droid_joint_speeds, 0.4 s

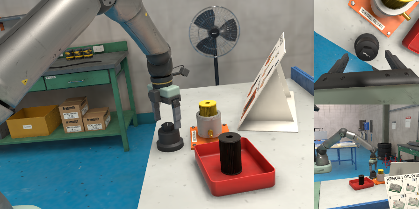R joints 45 51 26 81 -25 54 -143, 578 -291 940, 0 0 -100, -75 -66 0, 96. Torso joints 590. Base. Camera -326 -389 1315, 94 13 -33, 9 -99 -13

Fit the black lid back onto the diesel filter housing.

[-0.04, 0.17, -0.06, -0.01, -0.06, -0.16, 0.04, 0.13, 0.000, 0.000, 0.000, 0.000]
